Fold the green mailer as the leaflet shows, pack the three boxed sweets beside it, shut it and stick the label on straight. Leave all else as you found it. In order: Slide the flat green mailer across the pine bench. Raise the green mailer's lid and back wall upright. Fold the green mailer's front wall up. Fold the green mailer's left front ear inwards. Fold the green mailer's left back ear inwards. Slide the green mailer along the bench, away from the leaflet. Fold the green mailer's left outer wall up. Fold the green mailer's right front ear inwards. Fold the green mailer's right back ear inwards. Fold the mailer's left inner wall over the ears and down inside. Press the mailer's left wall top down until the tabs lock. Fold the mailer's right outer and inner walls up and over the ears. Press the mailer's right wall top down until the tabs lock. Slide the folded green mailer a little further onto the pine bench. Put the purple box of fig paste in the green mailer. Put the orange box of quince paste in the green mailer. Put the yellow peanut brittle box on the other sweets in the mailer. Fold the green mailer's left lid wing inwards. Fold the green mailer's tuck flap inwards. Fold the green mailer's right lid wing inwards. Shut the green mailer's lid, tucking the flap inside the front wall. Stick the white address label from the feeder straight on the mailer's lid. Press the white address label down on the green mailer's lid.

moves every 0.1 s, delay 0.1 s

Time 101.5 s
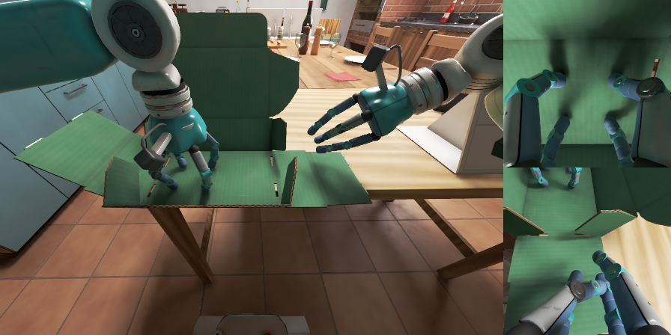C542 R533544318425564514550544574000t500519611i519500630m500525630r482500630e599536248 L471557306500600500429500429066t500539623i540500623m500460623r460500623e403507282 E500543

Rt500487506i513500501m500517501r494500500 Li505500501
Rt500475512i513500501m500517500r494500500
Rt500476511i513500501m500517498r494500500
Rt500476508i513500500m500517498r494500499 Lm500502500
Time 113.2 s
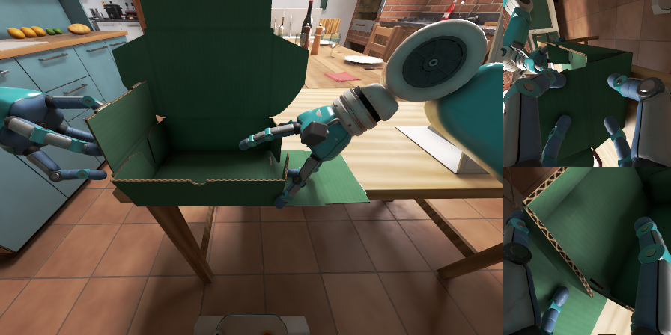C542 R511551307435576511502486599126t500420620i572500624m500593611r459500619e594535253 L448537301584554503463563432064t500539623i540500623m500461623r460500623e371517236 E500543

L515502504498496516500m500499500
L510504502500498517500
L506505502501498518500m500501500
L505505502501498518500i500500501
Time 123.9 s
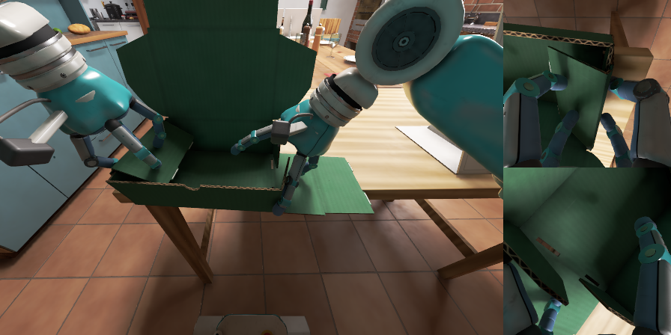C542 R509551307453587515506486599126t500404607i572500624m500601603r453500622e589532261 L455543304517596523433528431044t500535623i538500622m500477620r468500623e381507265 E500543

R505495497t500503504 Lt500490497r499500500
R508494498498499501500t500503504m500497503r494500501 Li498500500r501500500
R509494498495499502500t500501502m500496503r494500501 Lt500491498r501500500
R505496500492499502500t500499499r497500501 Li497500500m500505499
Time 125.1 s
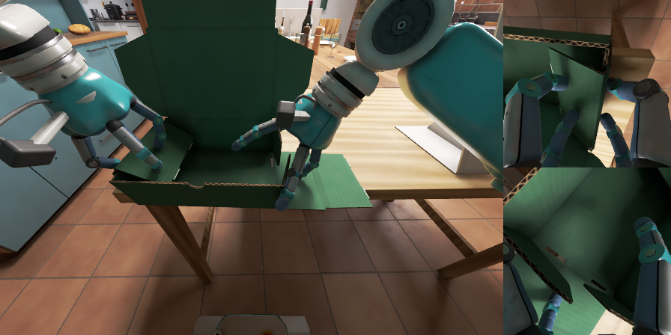C542 R509550306450587503505499600126t500402605i572500624m500602603r448500623e588531263 L455543304518596523434529431042t500534622i536500622m500478621r468500623e381507265 E500543

Rt500502502m500498502r498500500 Lt500494499
Rt500503503r496500501 Li496500499
Rt500510509m500494506r495500501 Lt500494499
Rm500495505
Rt500508507m500496504r493500500 Li496500499r499500500
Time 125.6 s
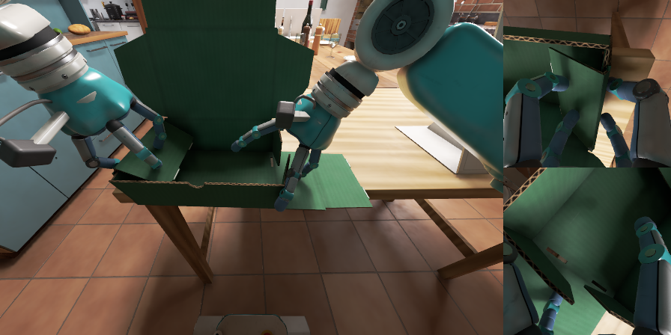C542 R509550306450587503505500600126t500406609i572500624m500602603r449500624e588531263 L455543304518596523434528431042t500534623i535500622m500478620r468500623e381507265 E500543

Rt501503503m501496504r491500499
Rt501501501m501496504r490500498 Lt500495498
Rt501501501m501496504 Lt500495499
hold
Li497500500m500504499r501500500
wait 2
L500501500496502494500t500500499i503500501m500492501r493500500
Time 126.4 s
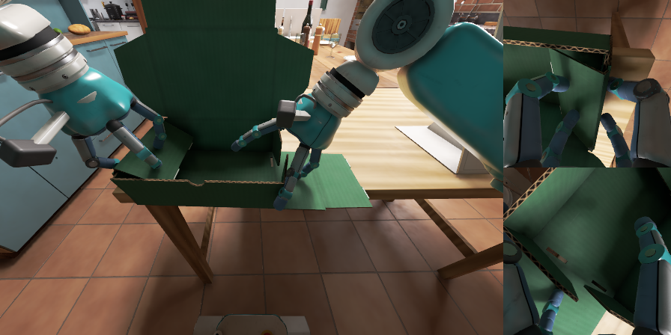C542 R509550306450587502505500600126t500406610i572500624m500602603r447500623e588531263 L455543304517596523434528431042t500534622i535500621m500478620r468500623e381507265 E500543

L499500500493503488500t500502500i505500501m500485502
L498499501493504486500t500503500i507500501m500481502r493500500
Rr500500501 L499498500493504486500t500503501i506500501m500486502
Rr501500501 L499498500493504487500i504500501m500493501
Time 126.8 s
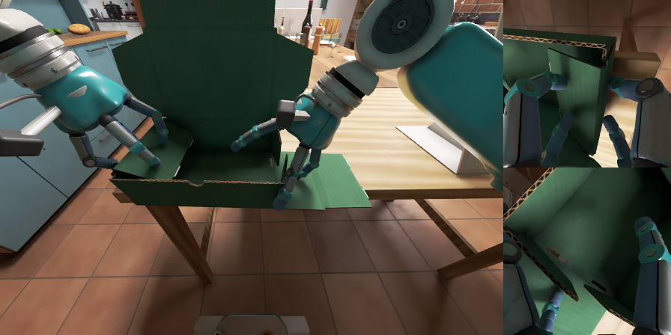C542 R509550306450587502505500600126t500406610i572500624m500601603r447500623e588531263 L455542304531594515435532431057t500537622i538500622m500467622r462500623e378507261 E500543

L499497500494504486500t500502501i503500501m500498501
Rr501500501 L498497500496503485500
L497496499498502485500
L497495499498501484500
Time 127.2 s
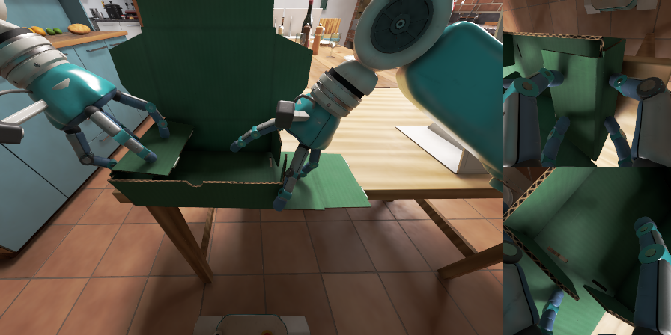C542 R509550306451587502504500600126t500407610i572500624m500601604r448500623e588531264 L454541305552585505440541431067t500541623i543500623m500460623r460500623e373509254 E500543

L497495499498501484500t500498500i498500500m500502500r502500500
L497494499499501485500t500494499i492500499m500508499r509500499
L497493498499501485500t500493498i490500498m500509498r511500498
L496494498499501485500r510500499
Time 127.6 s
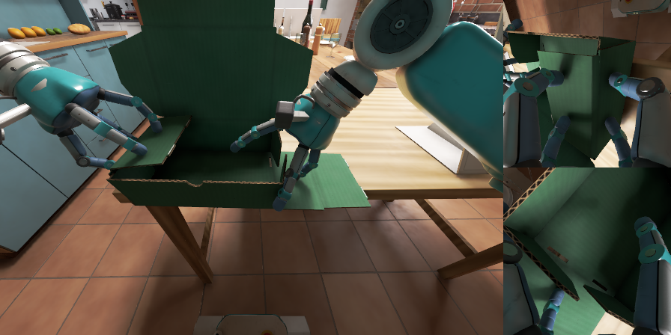C542 R509550306451587502504500600126t500407610i572500624m500601604r449500624e588531264 L453540304568574503448550431064t500540623i541500623m500462623r459500623e372511248 E500543

L497494498499501486500t500496499i495500499m500503499
L499496498499501491500t500499501i499500501m500499501r505500500
Lt500501501i501500501m500496501r504500500
Rr495500499 L502498499t500502501i503500501m500496501r503500500
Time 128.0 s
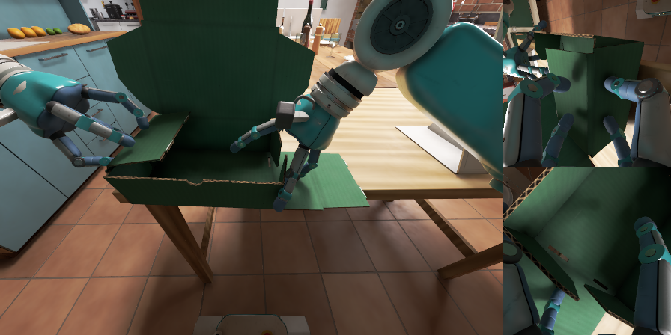C542 R509550306450587502504500600126t500407610i572500624m500601604r450500624e588531263 L452538304579561501457558430053t500535622i533500622m500468622r461500623e371514243 E500543

Rm500496504r492500498 Lt500503500m500496500r502500500
Rr494500499 Li503500500m500497500r501500500
Rr493500499 L500500499t500502500m500497500
Rr493500499 L498502499i502500500r502500500
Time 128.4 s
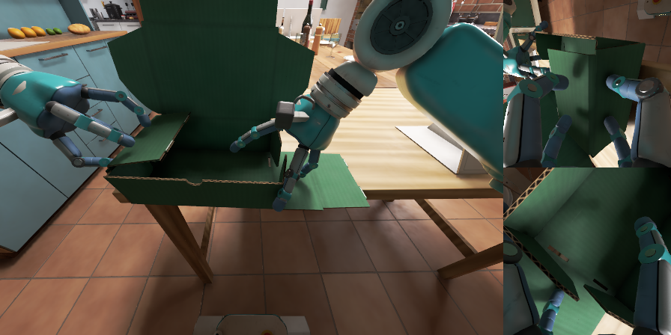C542 R509550306450587502504500600126t500407610i572500624m500600604r448500623e588531263 L452538304580560501457558430060t500538623i536500623m500464622r460500623e371514243 E500543

L497502499
Rt500502502r494500500 L498501499i501500500r502500500
R500502500503500503500t500503503r496500500 L499501499t500502500i502500500m500498500r501500500
R499503500505499506500 L499500499
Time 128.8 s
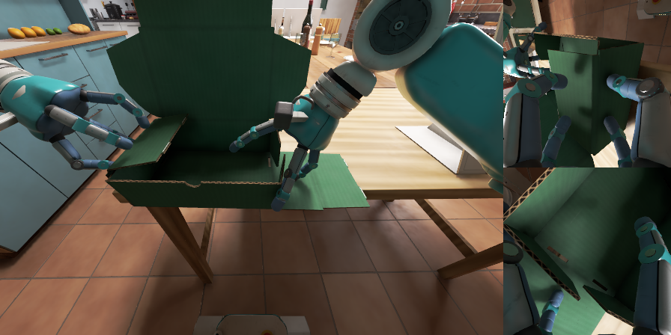C542 R508550306449586504504498600126t500408612i572500624m500599606r447500622e588531263 L450539304580560501457558431063t500538623i538500623m500462622r460500623e371514242 E500543

R499504501506499508500t500503503r500500501
R498505502507498509500t500503502r502500502
R498505502507498509500t500504503m501498502r503500502
R497505501507499508500t501503502m501498502r501500502
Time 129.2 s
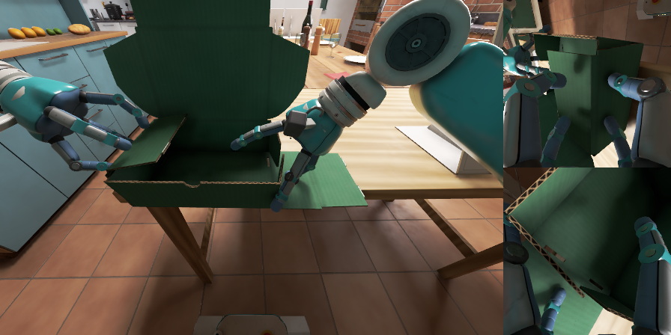C542 R508550307441580509503491600126t500411614i572500624m500597607r454500622e591533259 L450539304580560501457558431065t500540623i539500623m500461622r460500623e371514242 E500543

R497504500505499506500t500504503m500496503r496500501
Rt500504503r492500500
hold
hold
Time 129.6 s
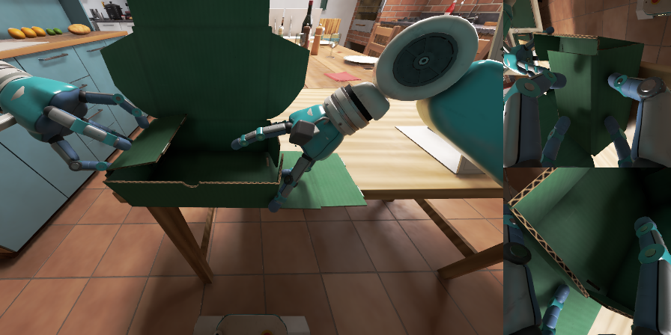C542 R508551307436576512502486599126t500413616i572500624m500596609r459500622e592535255 L450539304580560501457558431065t500540623i539500623m500461622r460500623e371514242 E500543

Rt500508505m500493505r492500500
Rt500509505m500493506 Lm500500501
Rt500510505
Rt500510505
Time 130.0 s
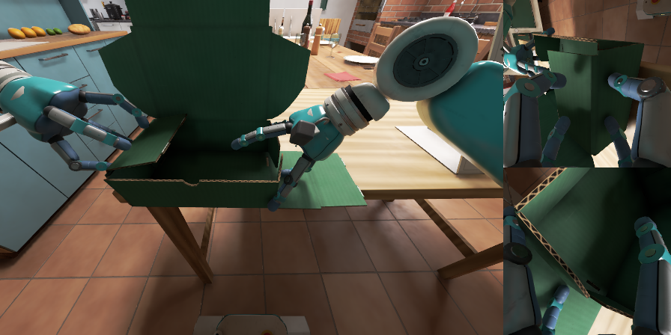C542 R508551307436576512502486599126t500417618i572500624m500595609r459500622e592535255 L450539304580560501457558431066t500540623i539500623m500460623r460500623e371514242 E500543

Rt500513505
R498502500500500500500t500515506
Rt500516506
hold
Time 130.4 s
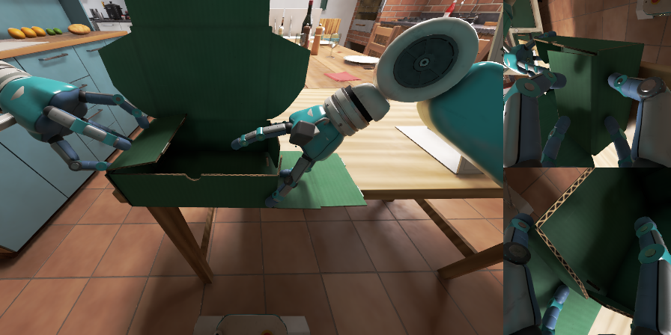C542 R508551307436576512503486599126t500424621i572500624m500595610r459500622e592535255 L450539304580560501457558431066t500540623i539500623m500461623r460500623e371514242 E500543

hold
Lr502500501
hold
hold
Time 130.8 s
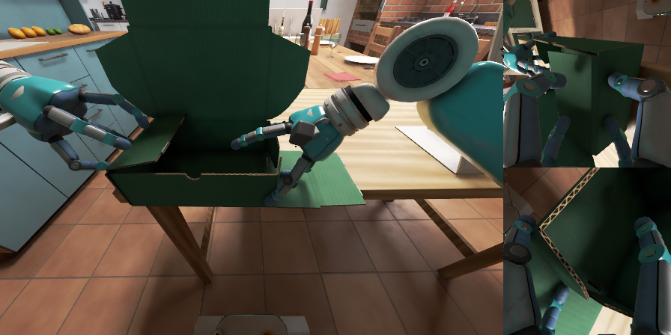C542 R508551307436576512503486599126t500425622i572500624m500595610r459500622e592535255 L450539304580560501457558431066t500540623i539500623m500461623r459500623e371514242 E500543

Rt500489494r492500500 Lr503500500
Rt500488493
Rt500488493
Lr503500500
Rt500499500r492500500 Lr503500500
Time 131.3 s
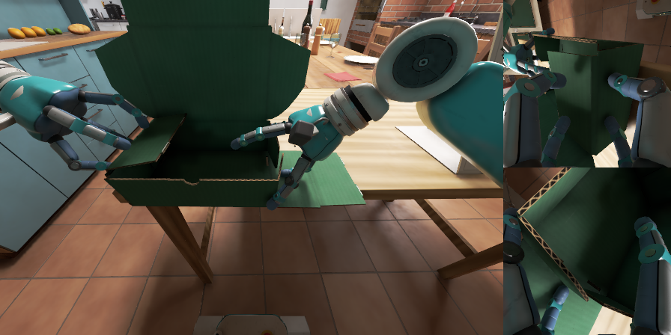C542 R508551307436576513503486599126t500414615i572500624m500594610r458500621e592535255 L450539304580560501457558431066t500540623i539500623m500461623r460500623e371514242 E500543

Rt500504503
hold
hold
Rt500502501r493500500 Lr504500500
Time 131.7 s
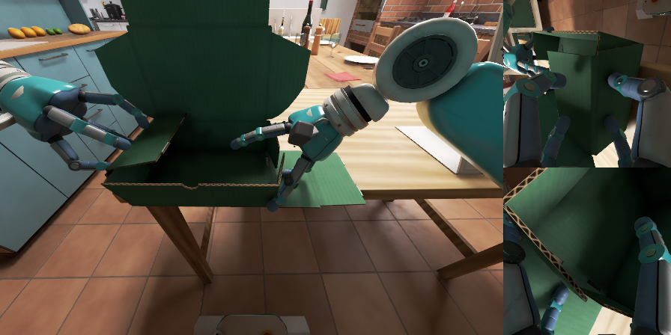C542 R508551307436576513503486599126t500414616i572500624m500594610r458500621e592535255 L450539304580560501457558431066t500540623i539500623m500461623r460500623e371514242 E500543

Rr492500500
Rt500502501
Rt500503502
Rt500508505
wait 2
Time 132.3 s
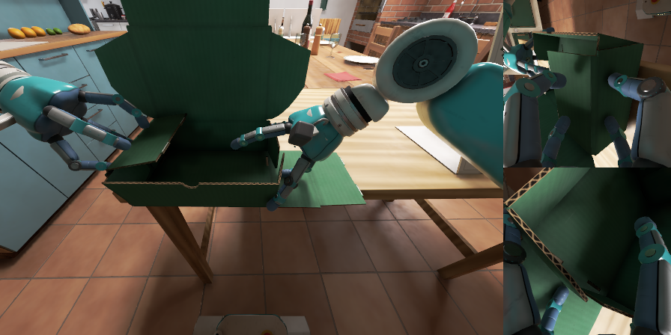C542 R508551307436575513503486599126t500416617i572500624m500594610r458500620e592535255 L450539304580560501457558431066t500540623i539500623m500461623r460500623e371514242 E500543

Rt500504503m500494505
Rt500503502m500493505
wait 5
Rt500511505r494500501 Lr505500499
Rt500512506r493500500
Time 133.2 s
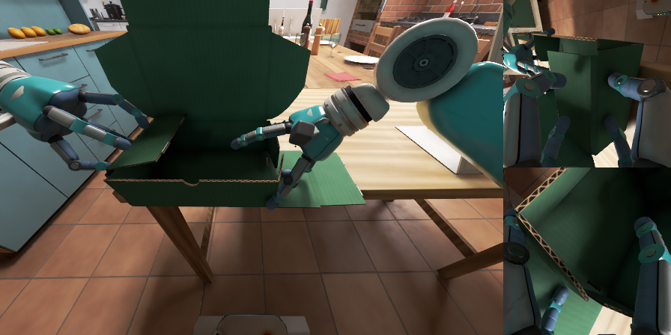C542 R508551307436576513503486599126t500417618i572500624m500594610r458500620e592535255 L450539304580560501457558431066t500540623i539500623m500461623r460500623e371514242 E500543

Rt500511505r492500500
Rt500507503m501492506
Rm501492506
Rm501491506r492500500
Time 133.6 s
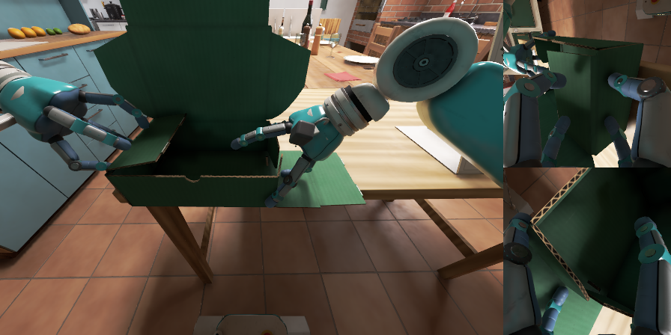C542 R508551307436576512503486599126t500423621i572500624m500594610r457500620e592535255 L450539304580560501457558431066t500540623i539500623m500461623r460500623e371514242 E500543

hold
hold
Lr505500500
hold
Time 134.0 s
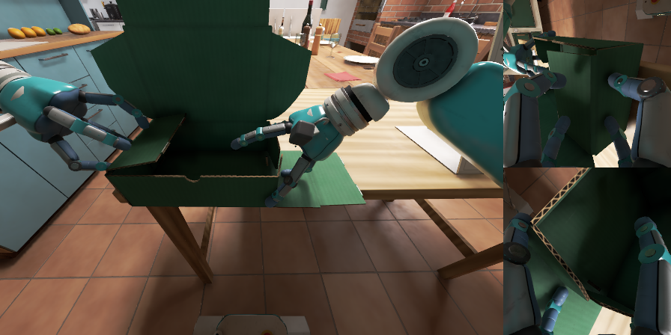C542 R508551307436576512503486599126t500422621i572500624m500592611r457500620e592535255 L450539304580560501457558431066t500540623i539500623m500461623r460500623e371514242 E500543

hold
L504498499501499507500
L506497499501498515500
L506498499501498518500
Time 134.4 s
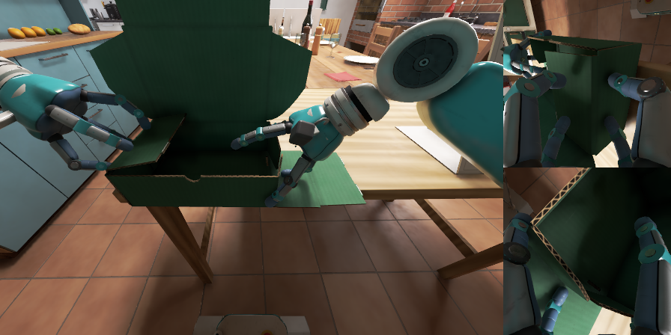C542 R508551307436576512503486599126t500423621i572500624m500592611r457500620e592535255 L451539304575566503454555430066t500540623i539500623m500461623r460500623e371513243 E500543

L505500500501498518500
L505502500502498518500
L505502501502499517500
L503501501501500511500r503500500
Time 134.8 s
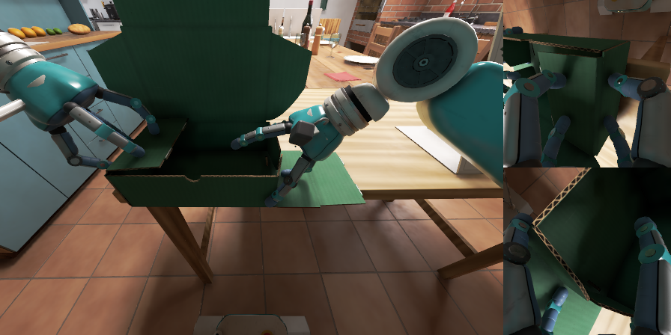C542 R508551307436576512503486599126t500423621i572500624m500592612r457500620e592535255 L452540304554584506443542429066t500540623i539500623m500461623r462500623e371507251 E500543

Lr502500500
Li500500501r501500500
hold
L501500499500500500500t500496501i496500501m500504500
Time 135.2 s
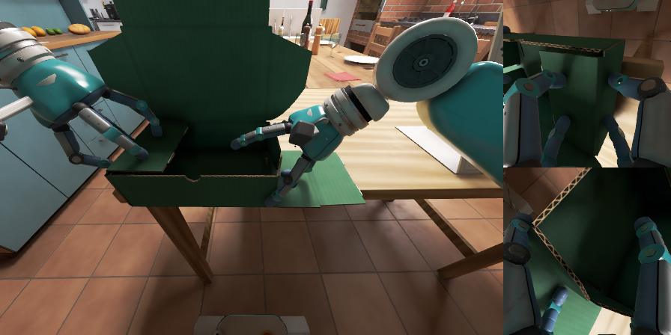C542 R508551307436576512503486599126t500423621i572500624m500592612r457500620e592535255 L452540304548587506440538430066t500540623i540500623m500461623r463500623e372506255 E500543

L501503500502500505500i495500500m500505500
L502506500503500509500t500499500i495500500m500505500
L502506500504500511500t500502500i494500499m500505500
L502507500504499511500t500498500i498500500m500501500
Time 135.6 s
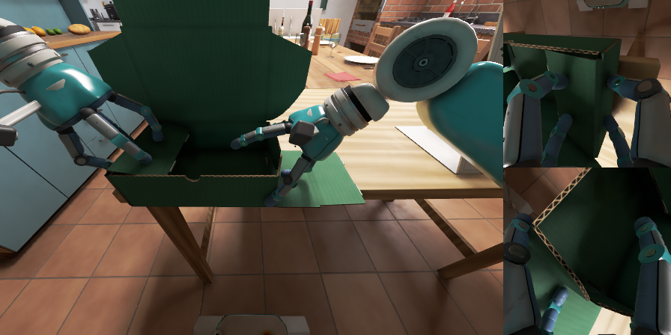C542 R508551307436576512503486599126t500423621i572500624m500592612r457500620e592535255 L453542304540591509437534431059t500538623i537500624m500465623r463500623e373506257 E500543

L501507500505499511500t500487497i486500496m500515495r515500496
L500507500505499510500t500477493i472500489m500527488r529500489
L500506501504499509500t500474489i464500482m500534482r536500483
L503505500504499508500t500483494i478500490m500518491r526500489
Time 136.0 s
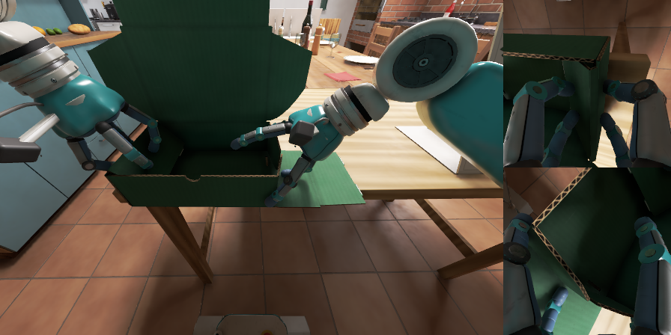C542 R508551307436576512503486599126t500423621i572500624m500592612r457500620e592535255 L452545304525596515433528432031t500527621i521500619m500482618r472500621e376506261 E500543

L505503499t500496499i499500501m500501501r512500496
Rr498500501 Lt500505502i511500506m500490506r503500500
Rr499500501 L504501499500501499500t500507503i514500507m500487507r498500502
Lt500509503i513500505m500487505r495500502
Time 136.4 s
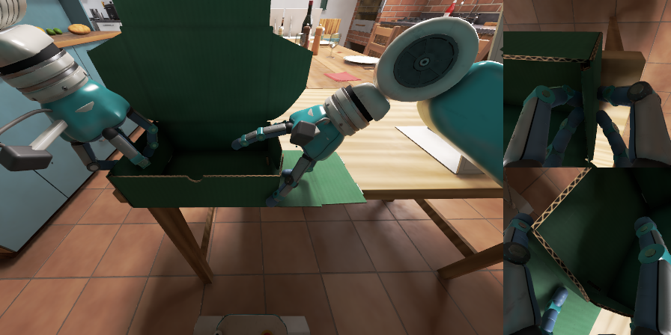C542 R508551307436576513502486599126t500423621i572500624m500591612r457500620e592535255 L452546305518597519432526432024t500523619i516500617m500485617r477500619e378506263 E500543

Lt500508502i511500503m500489503r494500502
L502500500i508500502m500492502r495500501
Rr497500501 Lt500504501i506500501m500494501r496500501
Lt500502501i503500501r498500501
